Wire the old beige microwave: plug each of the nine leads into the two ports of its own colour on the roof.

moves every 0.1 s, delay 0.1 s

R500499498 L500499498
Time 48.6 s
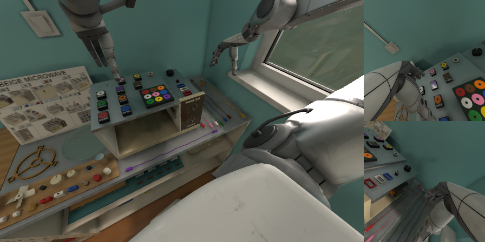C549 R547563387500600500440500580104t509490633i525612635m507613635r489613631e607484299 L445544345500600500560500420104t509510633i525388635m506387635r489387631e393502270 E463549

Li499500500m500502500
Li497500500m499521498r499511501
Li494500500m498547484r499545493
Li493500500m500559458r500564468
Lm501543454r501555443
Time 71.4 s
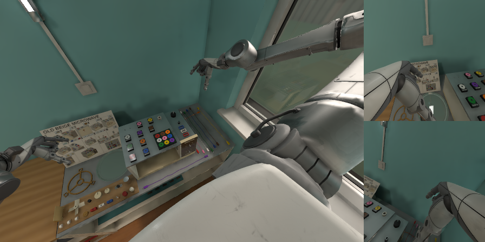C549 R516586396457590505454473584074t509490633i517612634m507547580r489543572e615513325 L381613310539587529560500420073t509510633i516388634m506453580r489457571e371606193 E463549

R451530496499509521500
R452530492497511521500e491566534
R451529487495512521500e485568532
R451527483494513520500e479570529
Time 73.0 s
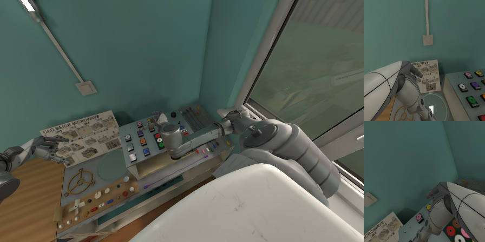C549 R453620353416547527536512592074t509490633i517612634m507547580r489543572e566611343 L381613310539587529560500420073t509510633i516388634m506453580r489457571e371606193 E463549

R491502471493505501500e470521488
R493501475494504500500e475516490
R496500480495503500500e480511492
R498500486496502500500
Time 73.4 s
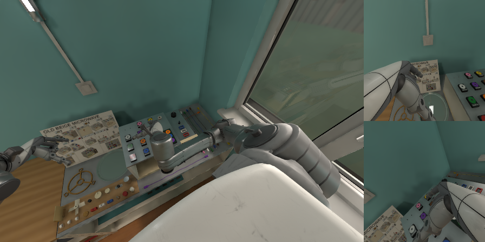C549 R450621342418549527542521588074t509490633i517612634m507547580r489543572e555618338 L381613310539587529560500420073t509510633i516388634m506453580r489457571e371606193 E463549

R499500492
hold
hold
hold
hold
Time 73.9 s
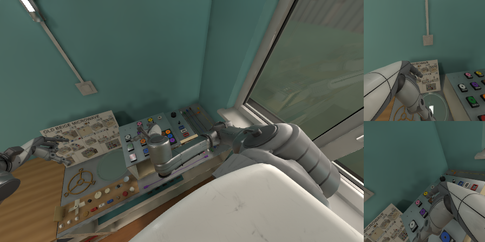C549 R449621340418550527542522588074t509490633i517612634m507547580r489543572e553620337 L381613310539587529560500420073t509510633i516388634m506453580r489457571e371606193 E463549

R502499499
hold
R502499499
R502499499
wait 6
B499499497
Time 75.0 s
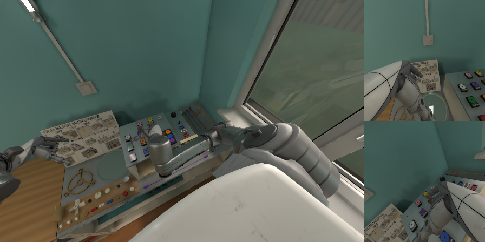C549 R450621340418550527542522588074t509490633i517612634m507547580r489543572e553620337 L381613310539587529560500420073t509510633i516388634m506453580r489457571e371606193 E463549

B495495487
B489490472
B484485456
B479481443
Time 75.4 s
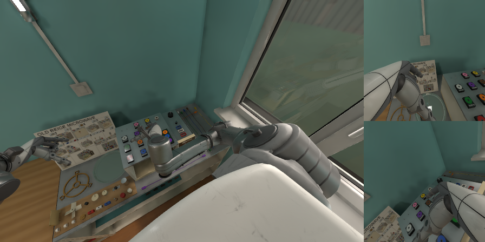C549 R451621340418550527543522588074t509490633i517612634m507547580r489543572e559620336 L382614310539587530560500420073t509510633i516388634m506453580r489457571e374606196 E463549

B475478435
B473476430
B473476429
B474478433
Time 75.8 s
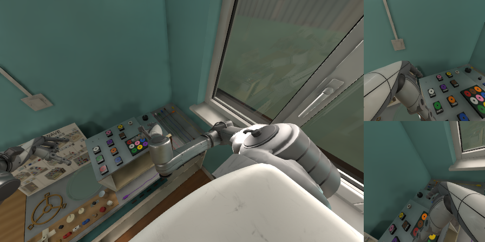C549 R450621340418550527542522588074t509490633i517612634m507547580r489543572e558620335 L381613310539587529560500420073t509510633i516388634m506453580r489457571e372606196 E463549

B477480439
B482483450
B487488465
B492493481
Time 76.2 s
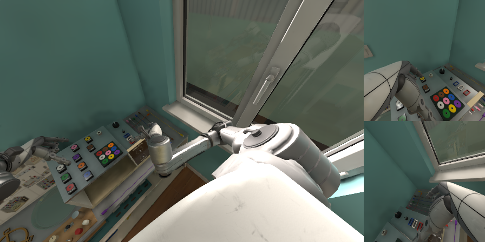C549 R449621340417550527542523588074t509490633i517612634m507547580r489543572e554620336 L381613310538588529560500420073t509510633i516388634m506453580r489457571e370606194 E463549

hold
hold
hold
hold
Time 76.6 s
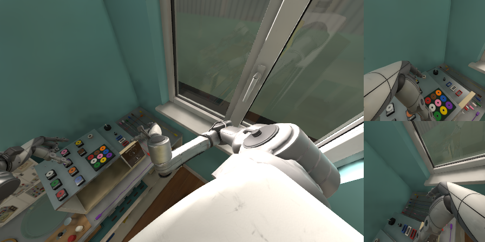C549 R450621340418550527542522588074t509490633i517612634m507547580r489543572e554620337 L381614311539587529560500420073t509510633i516388634m506453580r489457571e372606193 E463549

hold
hold
hold
hold
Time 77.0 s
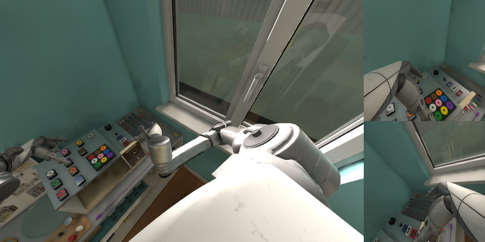C549 R450621340418550527542522588074t509490633i517612634m507547580r489543572e553620337 L381613310539587529560500420073t509510633i516388634m506453580r489457571e371606193 E463549

hold
hold
hold
hold
